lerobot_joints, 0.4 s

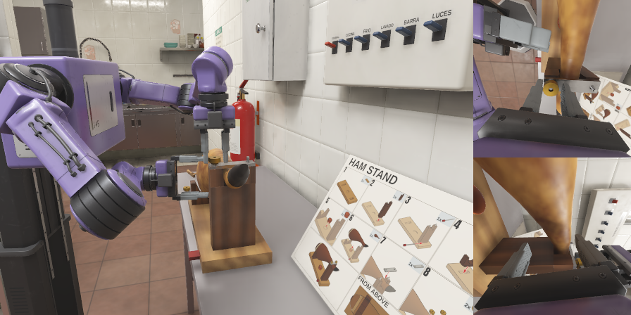R joints 52 33 69 131 -99 134 -52, 396 -57 207, 100 2 -1, 0 16 99, 87. L joints 80 -6 108 78 25 136 124, 432 -126 279, 0 0 -100, 100 7 0, 36. Torso joints 822. Base. Camera 460 -861 469, 3 97 -25, 100 -3 -1
{"right_j1.pos": 52.3, "right_j2.pos": 33.1, "right_j3.pos": 68.9, "right_j4.pos": 130.6, "right_j5.pos": -99.0, "right_j6.pos": 134.1, "right_j7.pos": -51.6, "right_grip.pos": 93, "left_j1.pos": 80.3, "left_j2.pos": -6.1, "left_j3.pos": 108.4, "left_j4.pos": 78.5, "left_j5.pos": 25.0, "left_j6.pos": 135.8, "left_j7.pos": 124.2, "left_grip.pos": 39, "t1.pos": 821.7, "forward.pos": 0.0, "left.pos": 0.0, "turn_left.pos": 0.0}

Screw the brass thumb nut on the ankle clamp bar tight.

{"right_j1.pos": 52.5, "right_j2.pos": 33.1, "right_j3.pos": 68.9, "right_j4.pos": 130.6, "right_j5.pos": -98.7, "right_j6.pos": 134.0, "right_j7.pos": -51.4, "right_grip.pos": 93, "left_j1.pos": 81.9, "left_j2.pos": -5.6, "left_j3.pos": 106.8, "left_j4.pos": 78.2, "left_j5.pos": 28.9, "left_j6.pos": 133.3, "left_j7.pos": 109.6, "left_grip.pos": 25, "t1.pos": 821.2, "forward.pos": 0.0, "left.pos": 0.0, "turn_left.pos": 0.0}
